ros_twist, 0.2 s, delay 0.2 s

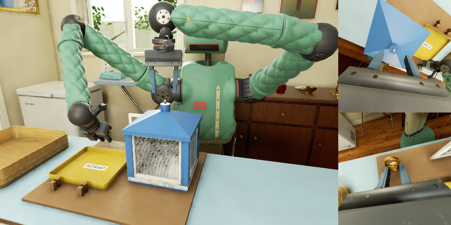R 444 -476 48, -64 16 -75, 24 97 0, 25. L 627 -207 307, 0 0 -100, 0 -100 0, 56. Camera 1340 -159 455, -95 -4 -30, -4 100 -1

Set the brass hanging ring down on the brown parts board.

right_twist: {linear: {x: -0.003, y: 0.000, z: -0.029}, angular: {x: 0.02, y: -0.02, z: -0.01}}
right_gripper: {position: 0.054}
left_twist: {linear: {x: -0.003, y: -0.001, z: 0.002}, angular: {x: 0.00, y: 0.00, z: 0.00}}
left_gripper: {position: 0.056}
